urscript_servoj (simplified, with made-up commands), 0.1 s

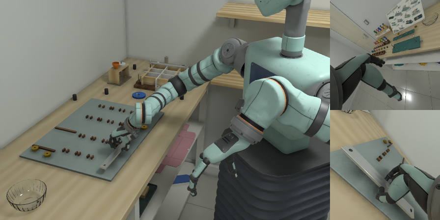R joints 30 46 -35 103 52 -113 122, 493 -311 37, 0 0 -100, 71 -71 0, 11, tips 15 22 91, 15 54 92, 5 38 53. L joints 71 88 -42 113 108 -94 74, 484 316 361, 0 0 -100, -100 0 0, 81, tips 13 10 103, 18 -89 104, 3 -90 105. Torso joints 294. Base. Camera 814 779 828, -37 -79 -48, -91 42 2
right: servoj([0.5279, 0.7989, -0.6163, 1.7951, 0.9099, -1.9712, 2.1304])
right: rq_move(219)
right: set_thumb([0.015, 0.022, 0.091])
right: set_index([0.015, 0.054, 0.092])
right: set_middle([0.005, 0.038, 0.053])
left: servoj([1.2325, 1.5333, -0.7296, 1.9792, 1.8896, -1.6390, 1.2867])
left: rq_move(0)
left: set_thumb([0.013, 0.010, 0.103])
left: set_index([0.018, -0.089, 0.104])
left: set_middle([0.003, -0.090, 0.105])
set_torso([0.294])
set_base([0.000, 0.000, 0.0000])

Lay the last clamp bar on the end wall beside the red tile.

right: servoj([0.5320, 0.8016, -0.6006, 1.8121, 0.9355, -2.0049, 2.1375])
right: rq_move(255)
right: set_thumb([0.015, 0.031, 0.087])
right: set_index([0.017, 0.044, 0.087])
